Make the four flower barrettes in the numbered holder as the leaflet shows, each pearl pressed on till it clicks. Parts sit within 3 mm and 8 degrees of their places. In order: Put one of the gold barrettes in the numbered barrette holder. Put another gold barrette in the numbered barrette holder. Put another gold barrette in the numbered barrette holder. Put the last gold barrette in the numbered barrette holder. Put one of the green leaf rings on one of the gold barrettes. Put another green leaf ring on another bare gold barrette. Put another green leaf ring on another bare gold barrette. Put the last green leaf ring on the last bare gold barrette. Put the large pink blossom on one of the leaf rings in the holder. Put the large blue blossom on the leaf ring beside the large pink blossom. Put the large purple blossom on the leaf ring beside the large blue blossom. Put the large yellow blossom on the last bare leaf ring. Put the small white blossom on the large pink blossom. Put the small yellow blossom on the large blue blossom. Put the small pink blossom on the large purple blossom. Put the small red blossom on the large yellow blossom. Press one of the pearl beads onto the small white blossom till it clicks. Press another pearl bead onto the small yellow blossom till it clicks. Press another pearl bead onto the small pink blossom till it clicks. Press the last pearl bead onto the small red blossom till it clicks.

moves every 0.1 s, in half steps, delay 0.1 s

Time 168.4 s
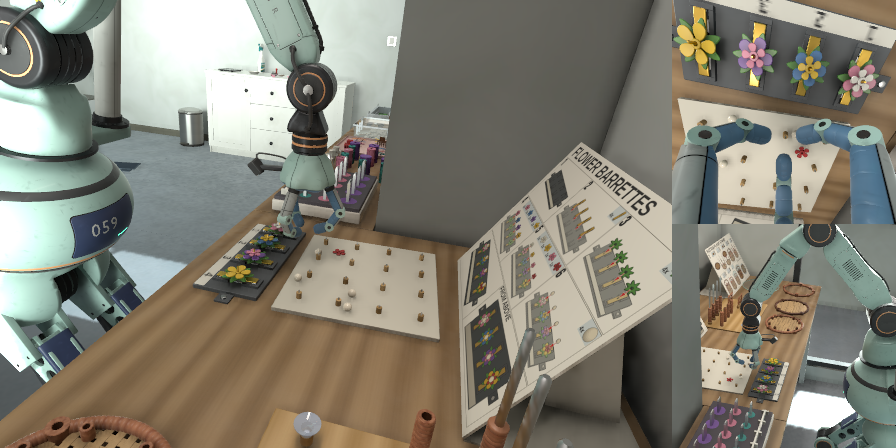C524 R493580420499600500548500588031t500476632i520511632m480511632e441446424

R570510527499452498500
R547516518499474498500
R526520509
R511514503
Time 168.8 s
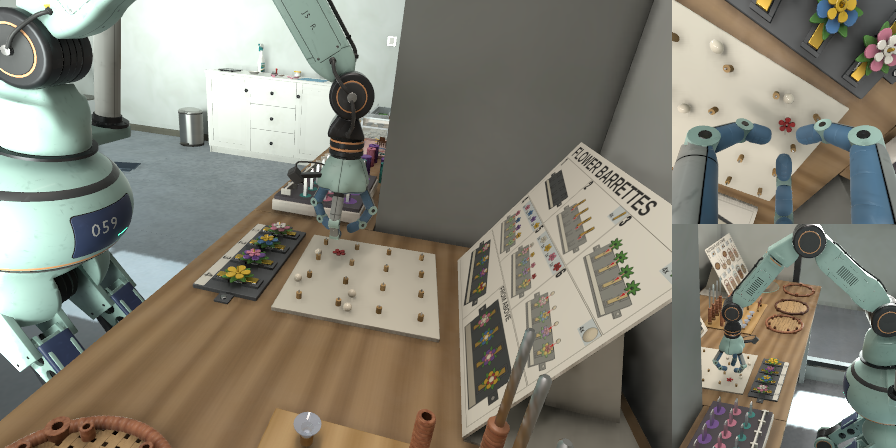C524 R507583425499600499520501598031t500476632i520511632m480511632e449454427

R502506501502500499500
R500502500
hold
hold
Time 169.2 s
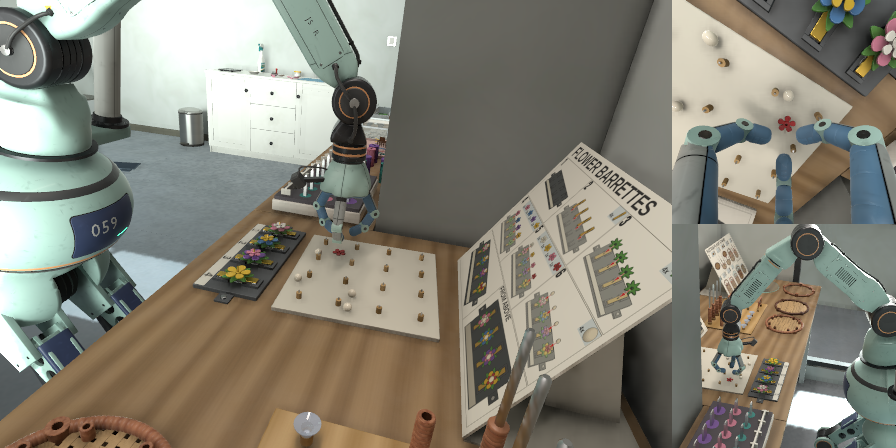C524 R508584425500600500520500598031t500476632i520511632m480511632e451456427

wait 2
R498512501499498498500
R499524502
R499534502
R500536500
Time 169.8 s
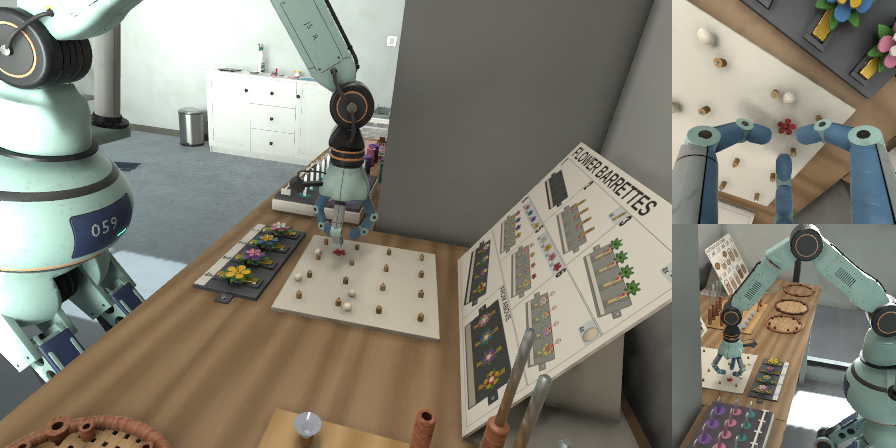C524 R507587426500600500519500598031t500476632i520511632m480511632e452457427

R500532500
R500526500
R500516500
R498506501
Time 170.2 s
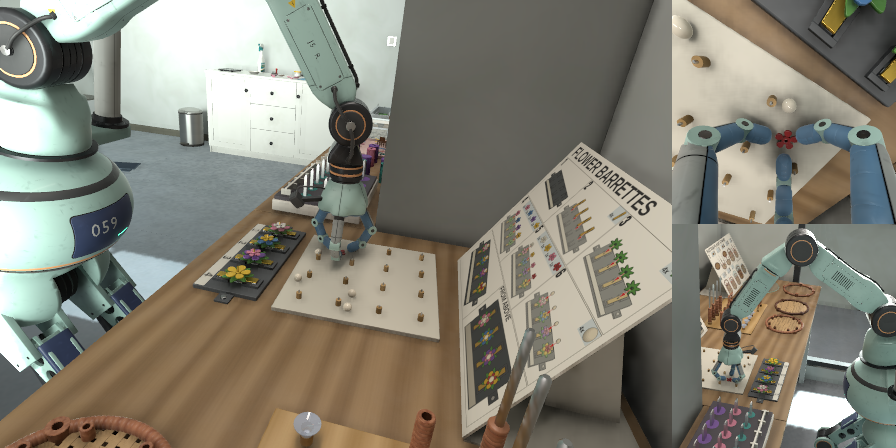C524 R507594426500600500519500598031t500476632i520511632m480511632e455461427

hold
Rt500505501i496498501m504498501
hold
Rt500505500m504498500
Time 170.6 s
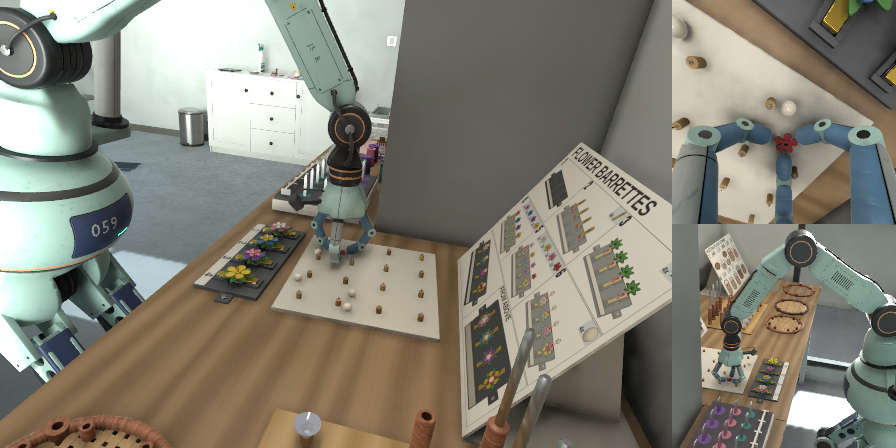C524 R507594426500600500519500598029t500477632i519511632m480511632e455462427

Rt500504500i496498500m505497500
Rt500503500i496497500m505497500
Rt500503500i499500500m501500500
Rt500500499i498499498m502499498
